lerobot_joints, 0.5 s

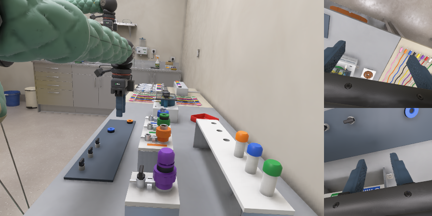R joints 99 40 -96 118 -85 87 -96, 659 -88 128, 0 -1 -100, 13 99 -1, 43. L joints -8 119 27 121 -57 89 -140, 557 416 367, 0 0 -100, 0 100 0, 110. Torso joints 572. Base. Camera 701 -782 335, 15 95 -26, 99 -13 7
{"right_j1.pos": 99.3, "right_j2.pos": 40.5, "right_j3.pos": -96.4, "right_j4.pos": 117.9, "right_j5.pos": -84.5, "right_j6.pos": 86.6, "right_j7.pos": -95.6, "right_grip.pos": 39, "left_j1.pos": -8.3, "left_j2.pos": 118.5, "left_j3.pos": 27.2, "left_j4.pos": 120.9, "left_j5.pos": -57.4, "left_j6.pos": 89.0, "left_j7.pos": -140.3, "left_grip.pos": 100, "t1.pos": 571.9, "forward.pos": 0.0, "left.pos": 0.0, "turn_left.pos": 0.0}

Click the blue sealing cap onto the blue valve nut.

{"right_j1.pos": 96.4, "right_j2.pos": 32.0, "right_j3.pos": -98.3, "right_j4.pos": 120.0, "right_j5.pos": -88.2, "right_j6.pos": 83.1, "right_j7.pos": -85.0, "right_grip.pos": 39, "left_j1.pos": -8.2, "left_j2.pos": 118.7, "left_j3.pos": 27.3, "left_j4.pos": 120.8, "left_j5.pos": -57.1, "left_j6.pos": 89.2, "left_j7.pos": -140.3, "left_grip.pos": 100, "t1.pos": 568.8, "forward.pos": 0.0, "left.pos": 0.0, "turn_left.pos": 0.0}
